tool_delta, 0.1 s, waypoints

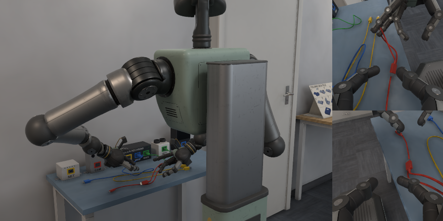R -19 570 1433, -76 57 -30, -37 0 93, 30, tips 0 -25 145, 23 103 129, 0 23 147, -23 102 129. L -151 539 1439, 69 56 46, 42 21 -88, 26, tips 0 23 145, 23 -102 130, 0 -20 146, -23 -102 129. Base. Camera 1423, 0 20 98, 100 1 0

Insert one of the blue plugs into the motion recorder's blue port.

R500500499500500501501t500500500i500500501m500500500r500500501 L502500514501499499494t500500500i500499500m500499501r500500500 B500500500
